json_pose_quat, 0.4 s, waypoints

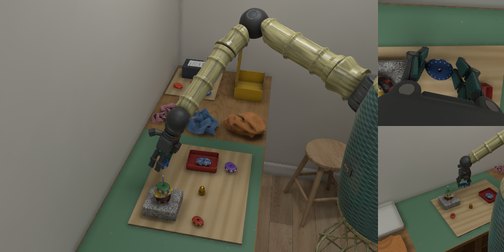R 774 -342 98, 29 -15 -95, -48 -88 -1, 64. Camera 695 935 1112, -2 -83 -55, -100 0 3
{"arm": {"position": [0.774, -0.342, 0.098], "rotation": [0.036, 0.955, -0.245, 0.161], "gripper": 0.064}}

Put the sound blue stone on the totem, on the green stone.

{"arm": {"position": [0.755, -0.266, 0.186], "rotation": [0.032, 0.963, -0.215, 0.161], "gripper": 0.054}}
